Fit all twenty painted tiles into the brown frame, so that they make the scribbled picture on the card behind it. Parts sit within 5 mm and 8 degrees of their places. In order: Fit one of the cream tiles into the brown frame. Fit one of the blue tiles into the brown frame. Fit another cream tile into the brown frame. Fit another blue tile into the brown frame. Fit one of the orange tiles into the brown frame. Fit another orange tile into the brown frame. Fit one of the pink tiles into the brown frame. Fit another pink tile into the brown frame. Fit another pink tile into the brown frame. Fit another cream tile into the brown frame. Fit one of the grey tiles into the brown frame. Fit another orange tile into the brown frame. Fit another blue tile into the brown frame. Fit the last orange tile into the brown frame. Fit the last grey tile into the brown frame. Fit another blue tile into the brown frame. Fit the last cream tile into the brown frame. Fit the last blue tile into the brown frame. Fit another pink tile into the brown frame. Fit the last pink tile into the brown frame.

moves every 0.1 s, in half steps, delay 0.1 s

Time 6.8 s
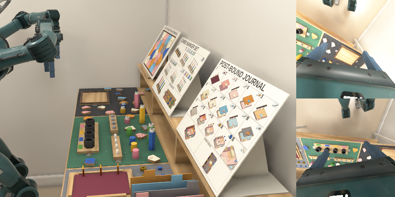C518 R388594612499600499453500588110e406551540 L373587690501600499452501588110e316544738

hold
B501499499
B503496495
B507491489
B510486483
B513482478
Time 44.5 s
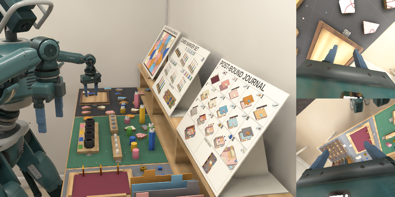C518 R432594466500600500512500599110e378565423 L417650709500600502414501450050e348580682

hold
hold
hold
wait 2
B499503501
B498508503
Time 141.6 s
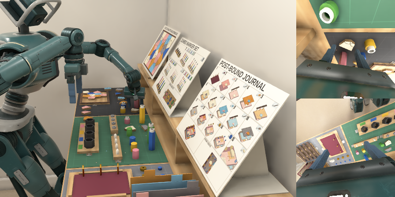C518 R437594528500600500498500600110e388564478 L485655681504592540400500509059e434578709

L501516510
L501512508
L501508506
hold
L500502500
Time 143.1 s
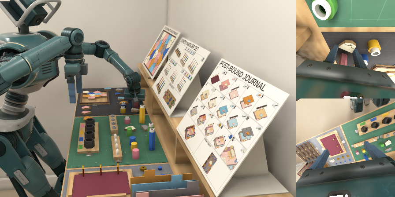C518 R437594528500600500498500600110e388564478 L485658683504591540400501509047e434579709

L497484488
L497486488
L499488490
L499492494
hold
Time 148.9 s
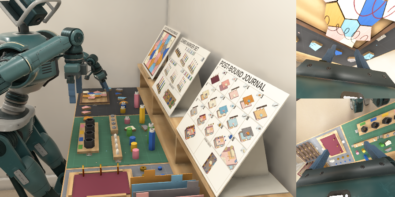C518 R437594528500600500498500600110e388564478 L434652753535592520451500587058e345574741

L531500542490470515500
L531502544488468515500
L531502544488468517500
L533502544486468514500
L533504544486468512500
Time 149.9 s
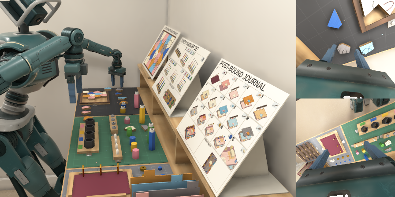C518 R437594528500600500498500600110e388564478 L451652776502600503411500545058e386572743

hold
L502500502500498500500
L500500502
hold
hold
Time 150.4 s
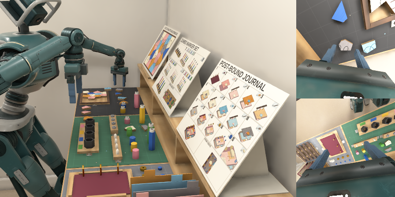C518 R437594528500600500498500600110e388564478 L453652778500600500408500539058e392573742

L500512498
L500524498
L502526498
L502524500
L500518500
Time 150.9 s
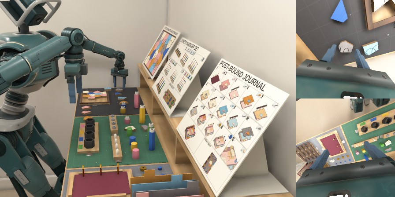C518 R437594528500600500498500600110e388564478 L453656778500600500408500539058e394575741

L500512500
L500506500
hold
hold
L500500500500500500493
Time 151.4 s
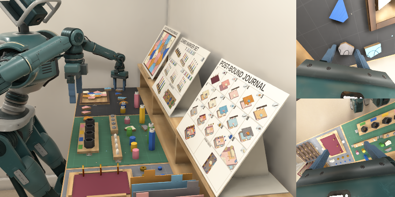C518 R437594528500600500498500600110e388564478 L453659778500600500408500540058e395576741

hold
L500500500500500500493
L500500500500500500493
L500500500500500500493
hold
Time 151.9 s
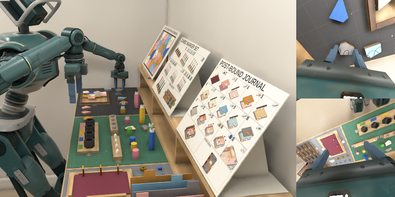C518 R437594528500600500498500600110e388564478 L453659778500600500408500540046e395576741

L500500500500500500493
L500494500500500500504
L500486500
L500478500
L500474500
L500476500
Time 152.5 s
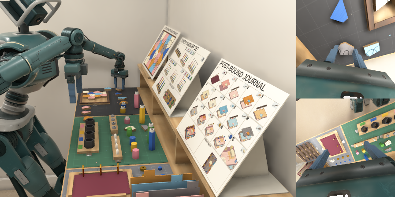C518 R437594528500600500498500600110e388564478 L453657778500600500408500540045e394575741

L500480500
L500490500
hold
hold
L495498493500504500500
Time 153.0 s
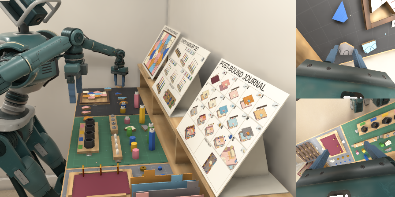C518 R437594528500600500498500600110e388564478 L453653778500600500408500540045e392574742

L490498481500510502500
L479498459502518502500
L469496440502528502500
L460494429501534504500
L459496424501536504500
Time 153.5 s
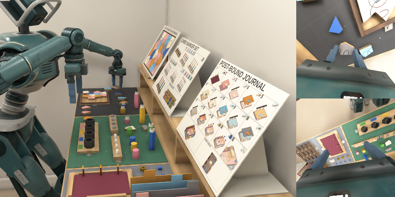C518 R437594528500600500498500600110e388564478 L449652770499600502415498552045e383572744

L459496420501538504500
L457496420501538504500
L457498420501538504500
L459498420501536504500e460508497
L459500420501536504500e466508498
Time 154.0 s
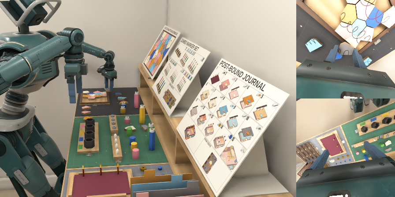C518 R437594528500600500498500600110e388564478 L438651748497600506439494579045e368572745

L459500420502536502500e472506497
L463502425502536502500e478504497
L466506433502532502500
L477508455502522502500
L487506476500512500500
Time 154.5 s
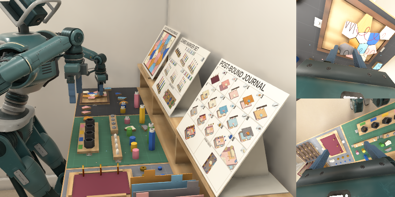C518 R437594528500600500498500600110e388564478 L427651727497599510469490594045e361574745

L495504489
hold
hold
hold
L500502500
L500506500
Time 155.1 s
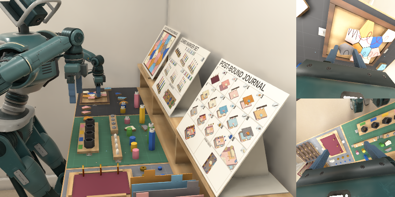C518 R437594528500600500498500600110e388564478 L425652723498599510474490596045e361574745

L500510500
L500512500
L500512500
L500510500
L500508500
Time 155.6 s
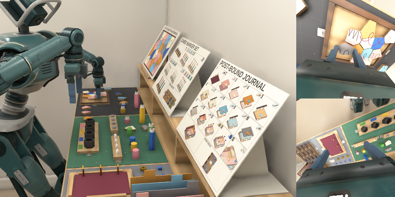C518 R437594528500600500498500600110e388564478 L425655723498599510473490596045e362574745

L500508500
L500506500
L500504500
hold
hold
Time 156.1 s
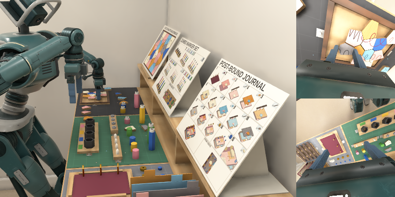C518 R437594528500600500498500600110e388564478 L426657723498599510474490596045e363574745

hold
L500500500500500500510
L500500500500500500508
hold
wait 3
L500490500
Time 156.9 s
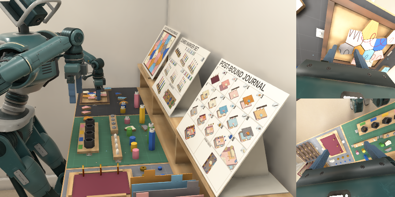C518 R437594528500600500498500600110e388564478 L426657723498599510474490596053e363574745

L502482500500500500491
L508482497500498500500
L521488494500496500500
L552492486496492498500
L581494478494486497500
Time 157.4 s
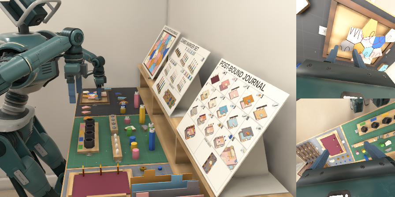C518 R437594528500600500498500600110e388564478 L428653723498599510472490596044e364574745

L598498472492484499500
L602500470492482499500
L600500470494482497500e599490480
L594498471494484497500e588490474
L569498478494488497500e559496479
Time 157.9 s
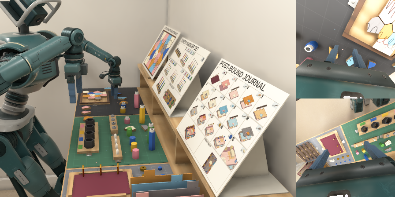C518 R437593528500600500498500600110e388564478 L454653716498600503458497590044e390571742

L542500487496492498500e534500486
L519500496e515500494
Le502498498
hold
hold
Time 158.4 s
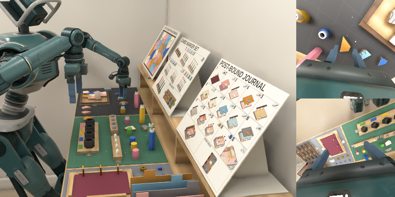C518 R437593528500600500498500600110e388564478 L464652713499600500452500588044e400571739

L498512500
L498522500
L498524500
L498520500
L500518500
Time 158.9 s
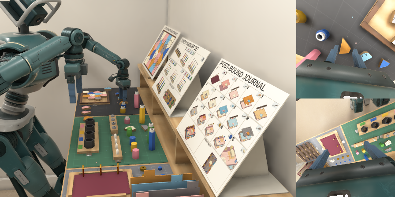C518 R437594528500600500498500600110e388564478 L464656713500600500452500588044e401572738

L500512500
L500506500
hold
L500502500
L500500500500500498493
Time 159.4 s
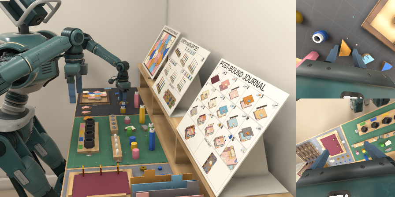C518 R437594528500600500498500600110e388564478 L464659712500600500452500588044e401573738

hold
L500500502500500500493
hold
L500500500500500500493
hold
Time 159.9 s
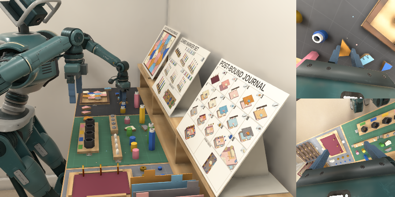C518 R437594528500600500498500600110e388564478 L464659713500600500452500588033e401573738

L500500500500500500493
L500494500500500500504
L500486500
L500478500
L500476500
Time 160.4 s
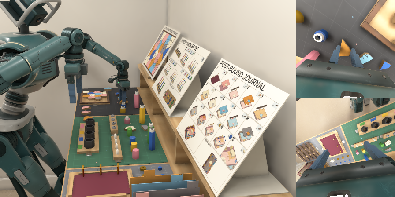C518 R437594528500600500498500600110e388564478 L464657713500600500452500588032e400572738

L500476500
L500480500
L500488500
hold
hold
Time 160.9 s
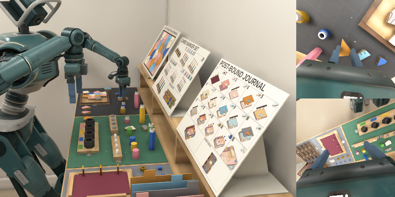C518 R437594528500600500498500600110e388564478 L464652713500600500452500588032e399571739

hold
L498500502500496500500
L493500505500490500500
L486500512502478500500
L480500518502468502500
L475498519502464502500
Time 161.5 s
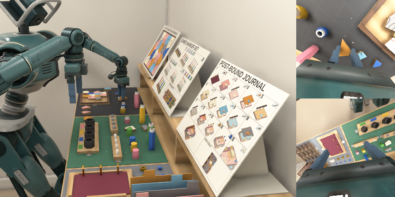C518 R437594528500600500498500600110e388564478 L462652714500600501441499581032e397571740

L475498521502464502500
L475498521502464500500
L475500521502462500500
L475500521502462502500
L475500521502462502500
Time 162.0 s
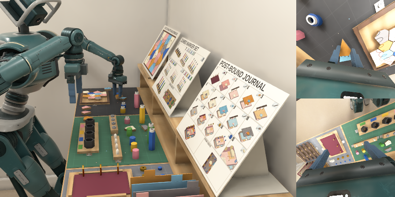C518 R437594528500600500498500600110e388564478 L455652720498600502417498555032e390571742

L475500521502464502500
L475500521500464502500
L475498521500462502500
L475498521502462502500
L475500521502462502500
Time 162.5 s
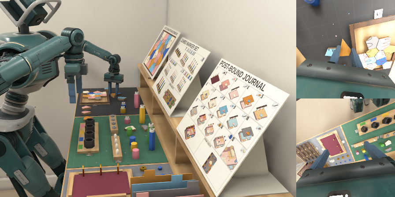C518 R437594528500600500498500600110e388564478 L448651726496600501403495522032e383572744

L475500521500464502500
L475498521500464502500
L475498519500462502500
L475500519500462502500
L473500521500462502500
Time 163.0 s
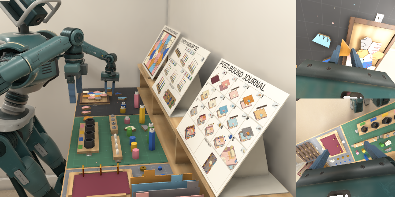C518 R437594528500600500498500600110e388564478 L441651732494600499401494486032e375572745

L475498519500464502500
L475498519500464502500
L475500519500462502500
L475500519500462502500
L475500519500464502500e472506497
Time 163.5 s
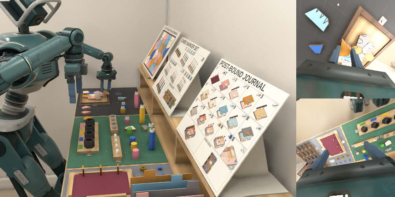C518 R437594528500600500498500600110e388564478 L434651737493600496413492451032e368573745

L475500521500464502500e472508497
L475500521500462502500e472506497
L475500519500462502500e472506497
L475500519498462502500
L475500519498464502500
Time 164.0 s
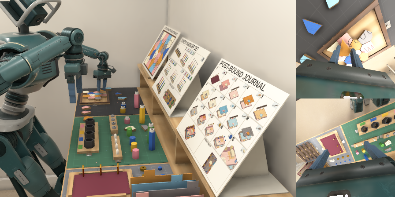C518 R437594528500600500498500600110e388564478 L427651743493599492436490424032e360574745

L475500519500464502500
L477500519500462502500
L477500519498462500500
L477500519498464500500
L475500519498462500500
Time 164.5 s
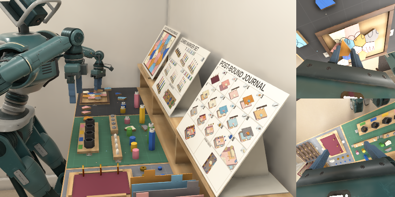C518 R437594528500600500498500600110e388564478 L420651748496599488467488406032e352575743

L475500519498462500500e473508493
L477498521498464502500e475508493
L477500519498464502500e479506493
L478502517500464500500e473506491
L480504518500468500500
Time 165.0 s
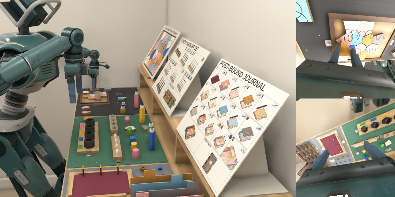C518 R437593528500600500498500600110e389565478 L413651753500599485503485401032e345576741

L486508512500478500500
L493508507500488500500
L498504502
hold
hold
hold
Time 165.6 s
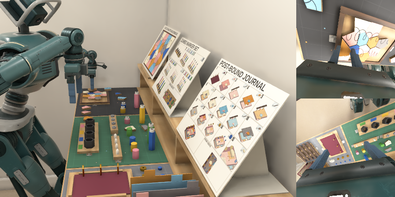C518 R437594528500600500498500600110e388564478 L411652756502599485517485403032e342577740

L502504502
L501508504
L502510502
L500510500
L500510500
L500510500
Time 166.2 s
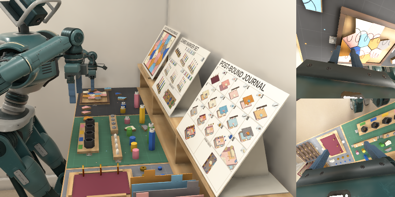C518 R437594528500600500498500600110e388564478 L411654756502599485517485403032e343577740

L500508500
L500508500
L500506500
L500504500
hold
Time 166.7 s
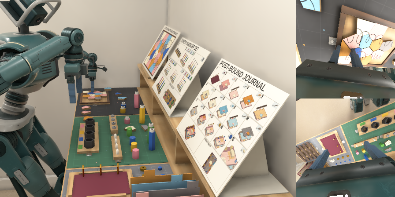C518 R437594528500600500498500600110e388564478 L411657756502599485517485403032e344576741

hold
L500502500500500500510
L500502500500500500508
L500502500
hold
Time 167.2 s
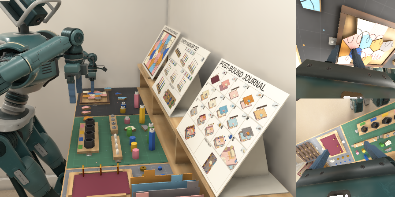C518 R437594528500600500498500600110e388564478 L411657756502599486517485403040e344576741

hold
hold
L500490500
L502480500500500500514
L506482499500504500500
L516486498502508500500
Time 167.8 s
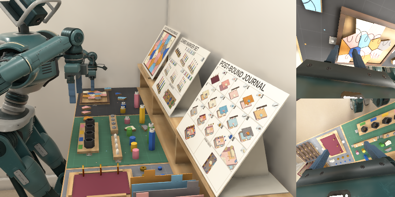C518 R437594528500600500498500600110e388564478 L411654756502599486517485402048e343576741

L543490497504518500500
L565494496506528501500
L579498496508534499500
L583500496508536499500
L583500494508536499500
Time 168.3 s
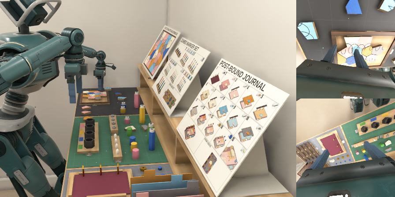C518 R437594528500600500498500600110e388564478 L427653755499600491493491401054e356574744

L583500494508536497500
L583500494508536497500
L577500493508534497500
L559500495506526497500
L534500498504514499500
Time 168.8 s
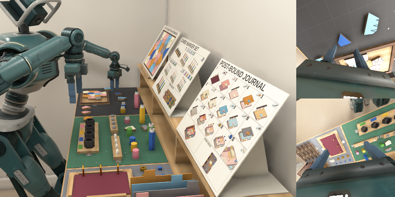C518 R437594528500600500498500600110e388564478 L449653754499600499460498408054e378572745

L516500500502506498500
hold
hold
hold
hold
L498514500
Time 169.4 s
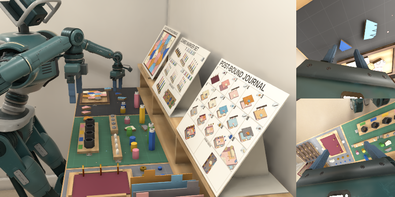C518 R437594528500600500498500600110e388564478 L452653754500600500456500410054e383572744

L498526498
L498528498e510498499
L500522498e512498499
L500516500e508500499
L500512500
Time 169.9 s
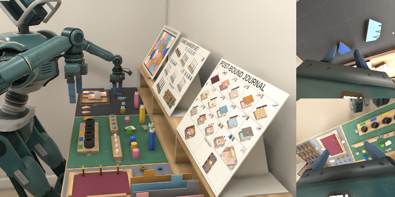C518 R437594528500600500498500600110e388564478 L452659753500600500457500410054e385572744

L500506500
L500504500
hold
hold
L500500500500500500493
hold
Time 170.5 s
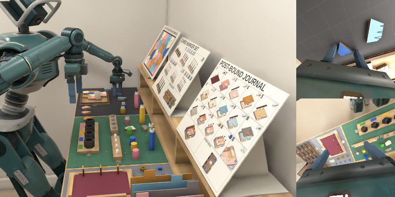C518 R437594528500600500498500600110e388564478 L452660753500600500457500410054e385572743

L500500500500500500493
L500500500500500500493
hold
L500500500500500500493
hold
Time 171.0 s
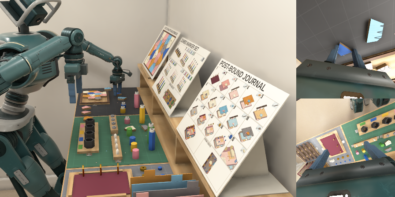C518 R437594528500600500498500600110e388564478 L452660753500600500457500410043e385572743

L500500500500500500493
L500498500500500500504
L500492500
L500486500
L500480500
L500476500
